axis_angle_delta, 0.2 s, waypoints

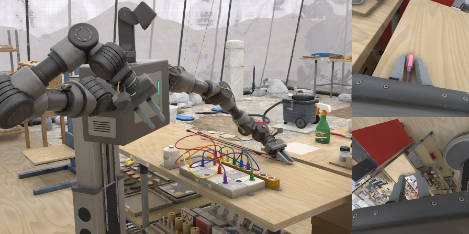R 358 -361 414, 37 47 -80, -70 -42 -57, 24. L 539 633 15, 77 -37 -53, -43 -90 0, 24. Base. Camera 882 -1325 659, -42 88 -21, 90 43 -2

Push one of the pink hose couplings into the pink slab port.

right position: 0.0 0.0 0.0
left position: 0.0 0.0 0.0; rotation: 0.48 0.80 0.36 0.1; gripper: 0.0
base: 0.0 0.0 0.0
